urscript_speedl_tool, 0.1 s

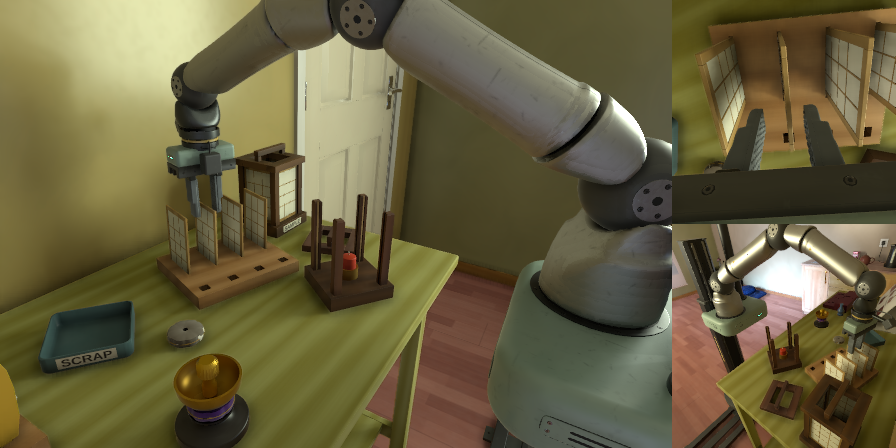R -236 305 753, 0 100 0, 74 0 67, 32. Base. Camera 442, 2 40 92, 100 -4 0

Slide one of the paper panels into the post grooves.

speedl(in_tool([0.001, 0.002, 0.051, 0.00, 0.00, 0.00]), a=5)
rq_move(181)
set_base([0.000, 0.000, 0.00])
